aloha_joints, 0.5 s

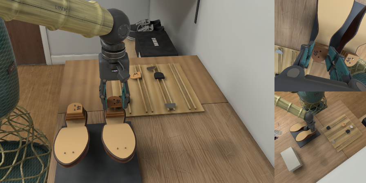R joints 153 39 30 118 -52 -64 125, 622 -242 164, 0 0 -100, -99 -17 0, 46. Torso joints 443. Base. Camera 694 -889 655, -1 82 -58, 100 3 3
[2.662, 0.676, 0.518, 2.063, -0.911, -1.120, 2.186, 0.41, 0.443, 0.000, 0.000, 0.000]

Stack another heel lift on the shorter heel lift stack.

[2.656, 0.673, 0.512, 2.067, -0.917, -1.107, 2.189, 0.32, 0.443, 0.000, 0.000, 0.000]
